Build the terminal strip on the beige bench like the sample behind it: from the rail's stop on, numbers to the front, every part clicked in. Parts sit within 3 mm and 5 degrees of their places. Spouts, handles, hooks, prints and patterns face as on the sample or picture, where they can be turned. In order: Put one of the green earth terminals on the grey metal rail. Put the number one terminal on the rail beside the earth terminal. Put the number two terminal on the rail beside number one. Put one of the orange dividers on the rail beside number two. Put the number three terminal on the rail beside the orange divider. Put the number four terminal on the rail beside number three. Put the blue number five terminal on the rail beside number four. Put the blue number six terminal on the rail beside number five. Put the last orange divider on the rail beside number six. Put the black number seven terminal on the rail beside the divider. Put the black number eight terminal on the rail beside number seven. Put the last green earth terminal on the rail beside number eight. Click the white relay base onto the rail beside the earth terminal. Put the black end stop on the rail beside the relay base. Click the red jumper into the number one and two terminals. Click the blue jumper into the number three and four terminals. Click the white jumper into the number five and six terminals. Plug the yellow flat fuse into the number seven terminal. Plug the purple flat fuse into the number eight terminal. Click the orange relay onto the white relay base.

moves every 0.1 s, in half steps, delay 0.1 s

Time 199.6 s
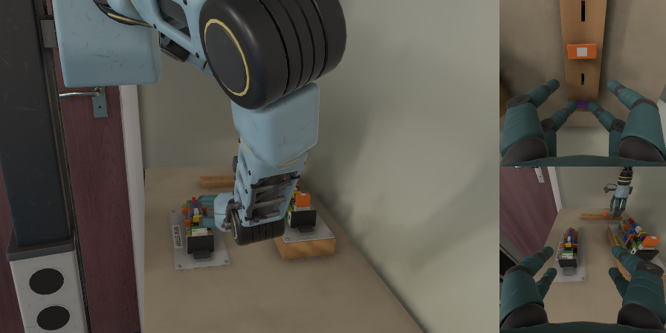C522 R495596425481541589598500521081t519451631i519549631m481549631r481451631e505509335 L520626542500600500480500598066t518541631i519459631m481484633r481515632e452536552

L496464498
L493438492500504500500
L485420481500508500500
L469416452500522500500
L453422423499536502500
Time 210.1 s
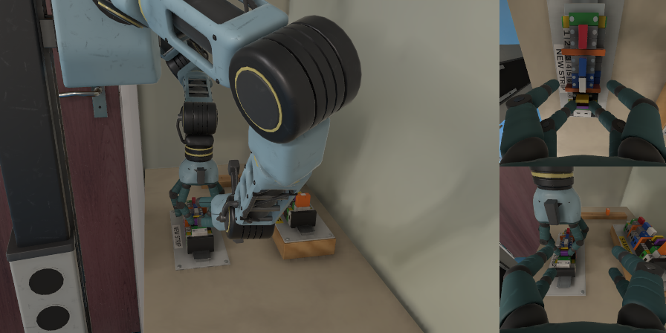C522 R493602434481541589598499522081t519451631i519549631m481549631r481451632e510517341 L475618458497600496598504522066t518541631i519459631m481484633r481516632e462547533

R511476447502500501500
R504488471
hold
hold
hold
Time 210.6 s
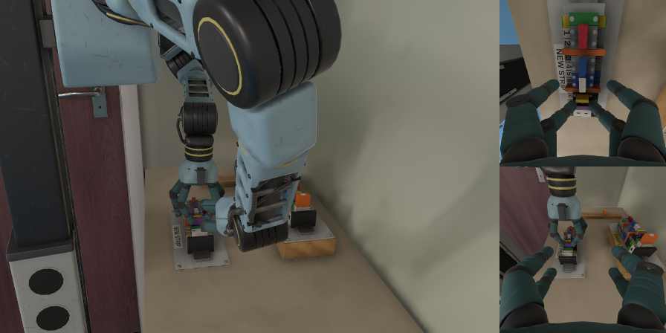C522 R495597423481541589598500521081t519451631i519549631m481549631r481451632e504509334 L475618458497600496598504522066t518541631i519459631m481484633r481516632e462547533

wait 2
L499502502m500505499r500497499
Lm500502500r500499500
L497500501t500501500i500499500m500499500r500501500
L497494501t500503500i500497500m500497500r500503500
L497480501t500499500i500501500m500498499
L501464507501502498500t500496500i500504500e511484513
L511460535501510498500t500492500i500507500m500495499r500506500
L524466570500522500500t500493500i500507500m500486498r500516499
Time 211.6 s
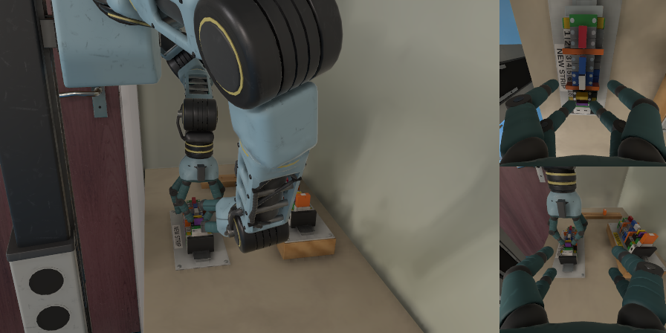C522 R496597423480540589598500522081t519451631i519549631m481549631r481451632e504509334 L476615458497600496598504521066t518541631i519459632m481481633r481518632e462546534

L541478610500544500500m500484498r500516499
L552486635501568498500
L561494649502584496500
L562496651502592496500m500498500
L563498650502596496500
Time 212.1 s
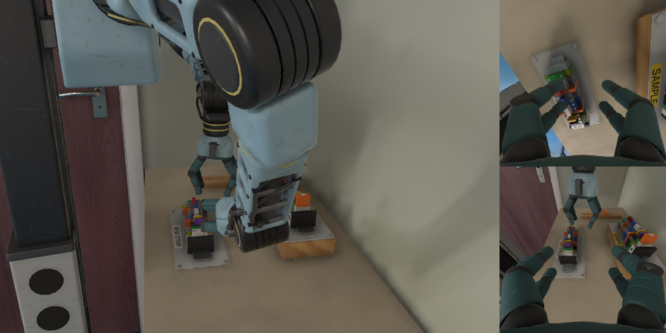C522 R496597423480540589598500522081t519451631i519549631m481549631r481451632e504509334 L485611481497600498599502485053t518535631i519466632m481466631r481534632e460532550

L564498648502598496500
L562500647502598496500
L560500646502596496500r500499500
L557502642500596496500e481458522
L555506639499590497500
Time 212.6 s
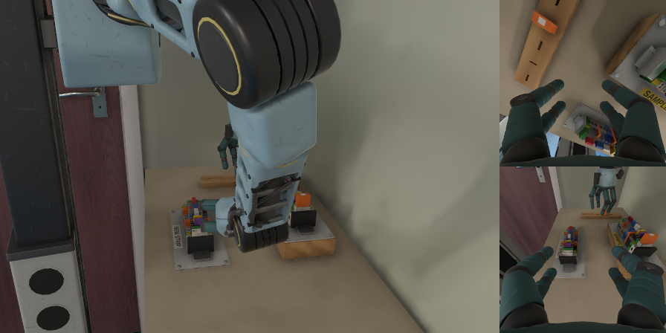C522 R495597423480540589598500522081t519451631i519549631m481549631r481451632e504509334 L499611513498600500565501424052t518534631i519466632m481465632r481535632e453518561

L547516623499572497500
L536528601501550498500
L521540566501528498500
L509544534
L502534513
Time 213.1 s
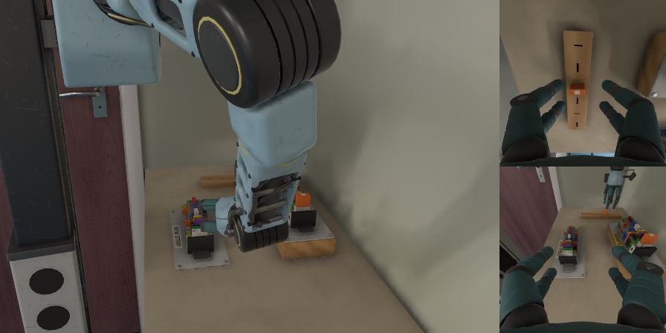C522 R495597423480541589598500522081t519451631i519549631m481549631r481451632e504509334 L509615538499600499521499402052t518534631i519466632m481465632r481534632e452515562

hold
L498504499
L496500498501500498500
hold
L498498499
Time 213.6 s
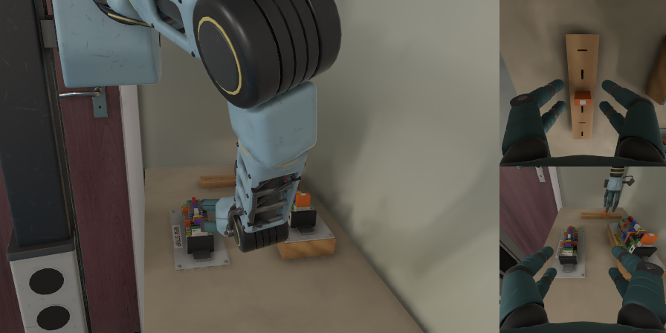C522 R495597423480541589598500522081t519451631i519549631m481549631r481451632e504509334 L509619539500600500519500402052t518534631i519466632m481466632r481534632e453518561

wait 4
L498498499
hold
hold
L497510501500498500500t500498499i500504499m500504499r500496499
L497522501500496500500t500491498i500514497m500514497r500486497
L497530501t500497500i500505499m500505499r500495499
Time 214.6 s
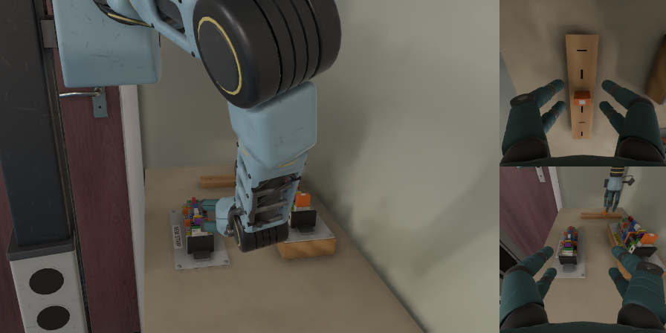C522 R495597423480541589598500522081t519451631i519549631m481549631r481451632e504509334 L510620539500600500520500402051t518534631i519466631m481466631r481534631e453518561

L497528501t500489499i500515497m500515497r500485497
L498518499500498500500t500502501i500496501m500496501r500504501
hold
L498502499t500505501
hold
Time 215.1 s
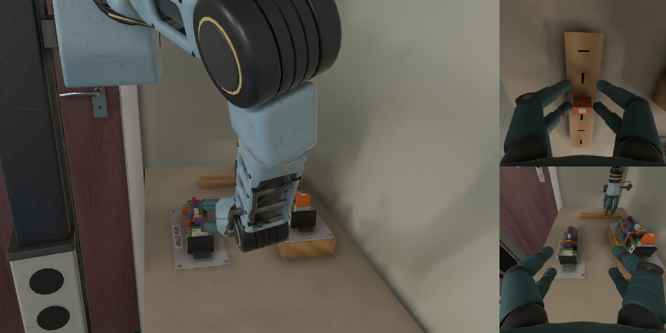C522 R496597423480541589598500522081t519451631i519549631m481549631r481451632e504509334 L510625539500600500522500402038t518528631i519474630m481474630r481526630e454520560

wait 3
L497500501
hold
hold
Lt500512500i500487500m500507501r500493501
hold
Lm500508501r500492501
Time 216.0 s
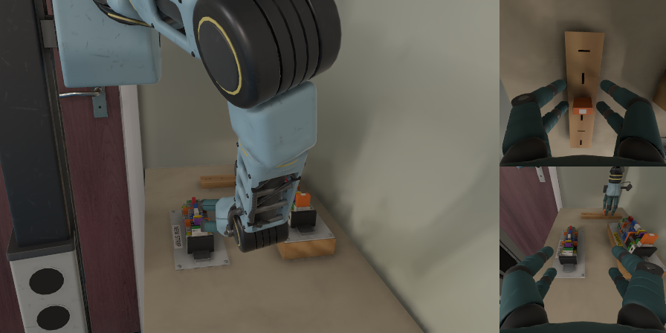C522 R495597423480541589598500522081t519451631i519549631m481549631r481451632e504509334 L509625539500600500522500402053t518536631i519466631m481472631r481528631e454521560

Lm500509500r500491500
Lm500509499r500491499
hold
Lm500511498r500489498
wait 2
L498482499
L496462498
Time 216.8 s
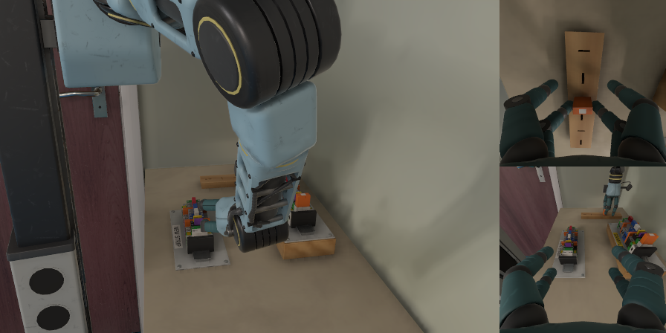C522 R495597423480541589598500522081t519451631i519549631m481549631r481451632e504509334 L509625539500600500522500402068t518542631i519458631m481479633r481520633e454521560

L494434490500496500500
L489418474500488500500
L478414440500472500500
L467424405500454500500e495472509
L456448379499436502500
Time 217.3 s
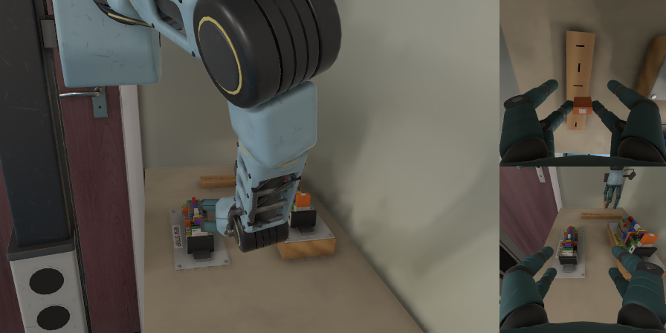C522 R495597423480541589598500522081t519451631i519549631m481549631r481451632e504509334 L508612535500600500528500404068t518542631i519458631m481479633r481521633e450515563

L449472363499424502500
L445490357499418502500
L444498356499416502500
L442500355497414501500
L440500354497414501500
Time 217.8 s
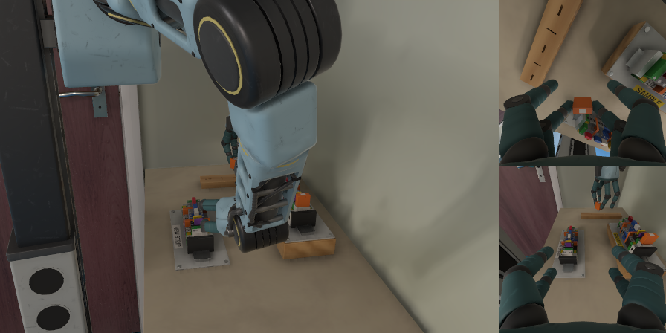C522 R495597423480541589598500522081t519451631i519549631m481549631r481451632e504509334 L498605507500600500574500433068t518542631i519458631m481479633r481521633e454517561

L439500351498414499500
L440500350498416499500
L440500350498416499500e547578409
L442502351498422499500
L448508365498438499500
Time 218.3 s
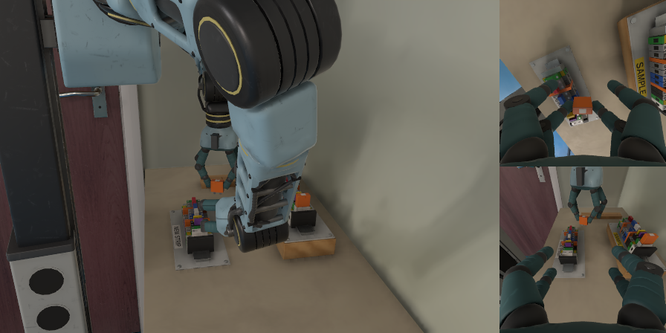C522 R495597423480541589598500522081t519451631i519549631m481549631r481451632e504509334 L485605475501600500599499490068t518542631i519458631m481479633r481521633e465532546

L457514386498458499500
L470526425498476499500
L483534459
L491532486
L496522498
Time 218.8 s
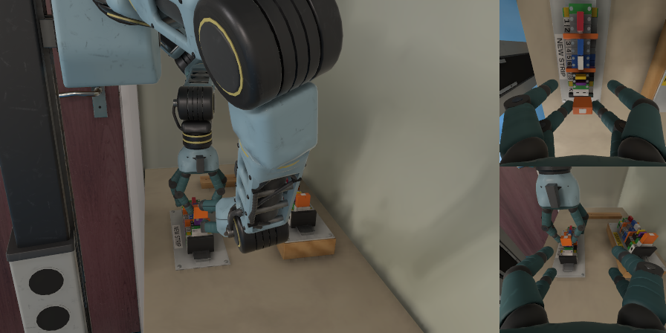C522 R496597422480540589598500522081t519451631i519549631m481549631r481451632e504509334 L477609452501600500598499521068t518542631i519458631m481479633r481521633e468545528

hold
L497506501
hold
hold
hold
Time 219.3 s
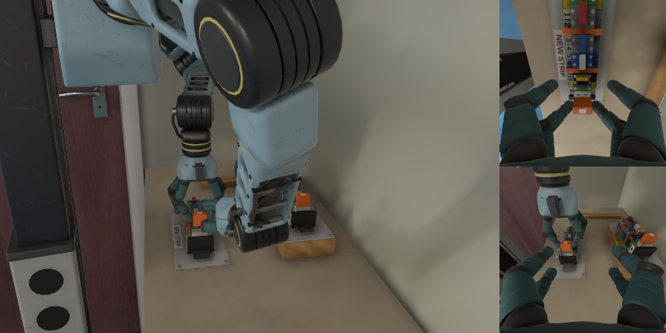C522 R496597423480540589598500522081t519451631i519549631m481549631r481451632e504509334 L477613452501600500598499521068t518542631i519458631m481479633r481521633e468546527

L499498502500498500500
hold
L497500501498500499500
L496504503496500500500
L496508503
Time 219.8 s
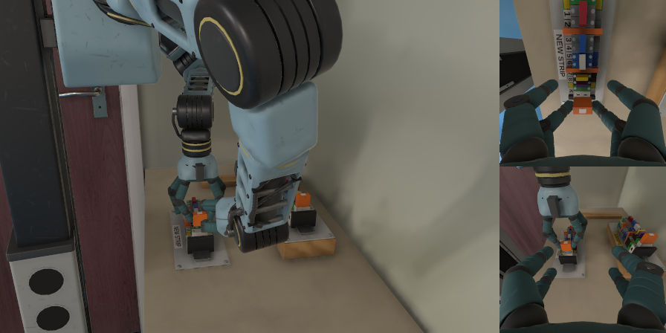C522 R496597423480540589598500522081t519451631i519549631m481549631r481451632e504509334 L477613452501600499598499522068t518542631i519458631m481479633r481521633e468546527

L496512503
L497514501
L497512501
L497510501
hold
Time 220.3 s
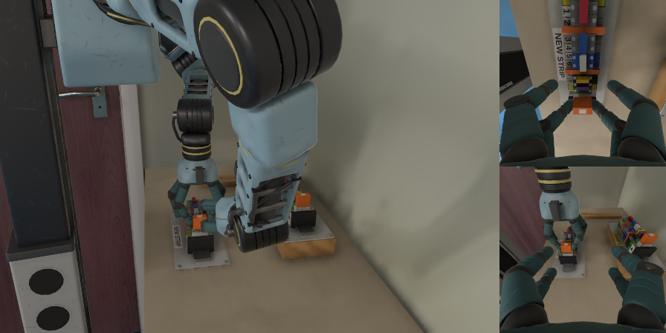C522 R495597423480540589598500522081t519451631i519549631m481549631r481451632e504509334 L477615452501600498598499522068t518542631i519458631m481479633r481520633e467546528

hold
hold
R496498512 L496500503
R493496526 L496496503
R488498543
R486502556
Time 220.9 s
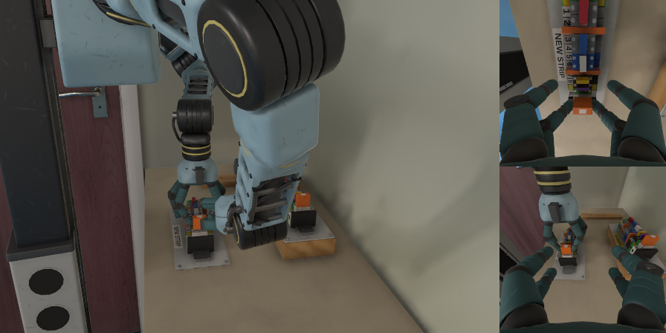C522 R495597425480540589598500522081t519451631i519549631m481549631r481451632e505509335 L477615452501600497598499522068t518542631i519458631m481479633r481520633e467546528

R484518555
R485532549
R490540531
R495536518
R496524507498502499500
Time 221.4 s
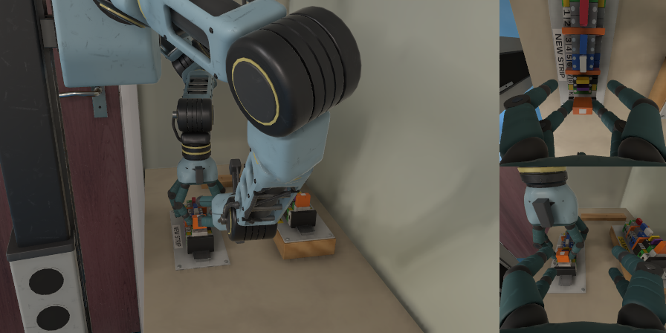C522 R493602435480540589598500522081t519451631i519549631m481549631r481451632e510517341 L477615452501600498598499522068t518542631i519458631m481479633r481521633e467546528

hold
hold
hold
hold
hold
R493500526
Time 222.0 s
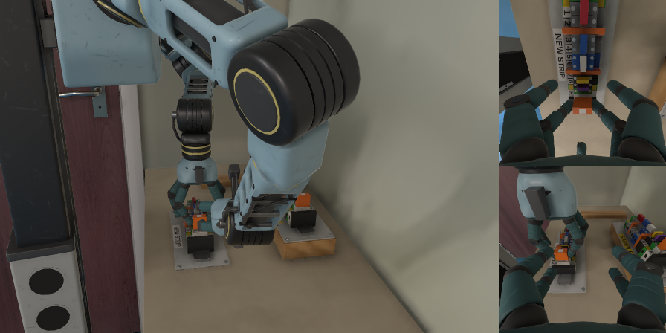C522 R493604435481541589598500521081t519451631i519549631m481549631r481451632e511519343 L477615452501600498598499522068t518542631i519458631m481479633r481521633e467546528

R486502551
R482504567
R483504566
R486504551500500500500
R489504537
